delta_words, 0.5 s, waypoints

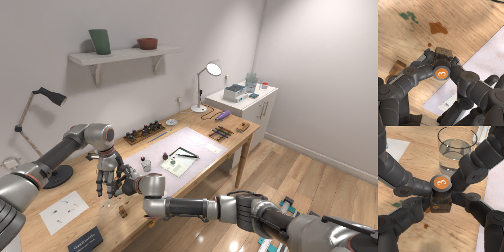R -311 596 474, -80 45 39, 39 -11 91, 17, tips 0 -19 144, 23 79 145, 0 16 145, -23 88 140. L -315 567 474, 0 100 0, 20 0 98, 15, tips 0 18 144, 23 -78 145, 0 -15 146, -23 -78 145. Base. Camera 1423, 0 53 85, 100 0 0

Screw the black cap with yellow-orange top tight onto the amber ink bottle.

R up 1 tipaway 0 close 15t500529483i500500500m500455469r500501500 L left 2 down 1 away 1 cw 62 close 15t500482493i500500500m500528485r500500500 B500500500
